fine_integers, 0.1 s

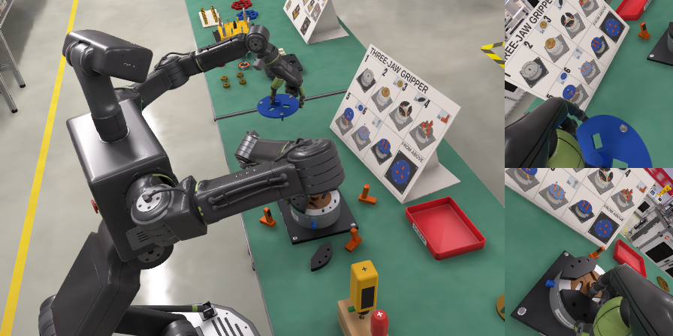R 407 -90 78, 0 0 -100, 97 -26 0, 20, tips 15 23 124, 15 72 125, 7 44 73, -10 40 65, -21 39 59. L 563 231 151, -14 9 -99, -80 57 16, 48, tips 15 -4 125, 15 -90 126, 6 -45 63, -10 -43 56, -22 -42 51. Base. Camera -41 -980 1003, 27 73 -63, 89 -44 -12
40725,-9020,7753,-24905,-19096,-27,2010,1520,2268,12400,1510,7155,12485,665,4402,7272,-988,4005,6471,-2127,3943,5854,56268,23064,15143,14037,-27143,-2242,4840,1509,-381,12476,1489,-8970,12558,631,-4473,6280,-1039,-4272,5626,-2180,-4165,5136,0,0,0

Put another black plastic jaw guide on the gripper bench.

40709,-8993,7906,-24900,-19099,-24,510,1625,3369,12158,1701,5861,12258,664,4401,6973,-988,4004,6173,-2018,3941,5616,56256,23091,15219,14036,-27135,-2278,3349,1572,-2303,12460,1611,-6833,12460,632,-4475,6271,-1061,-4303,5610,-2116,-4088,5153,-5,-19,-2
